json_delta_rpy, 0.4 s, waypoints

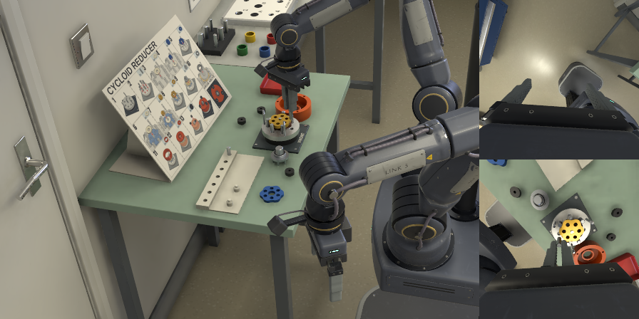R 438 -184 116, 0 0 -100, 86 -51 0, 9. L 202 461 200, 0 0 -100, 47 -88 0, 110. Base. Camera -10 1367 1186, 29 -74 -61, -95 -30 -9

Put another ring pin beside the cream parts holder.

{"right": {"position": {"x": 0.7, "y": 0.2, "z": 23.4}, "rotation": {"roll": 0.0, "pitch": 0.1, "yaw": 0.0}, "grip": 0.00}, "left": {"position": {"x": -0.2, "y": 0.2, "z": -0.1}}, "base": {"forward": 0.1, "left": -0.1, "turn_left": 0.0}}
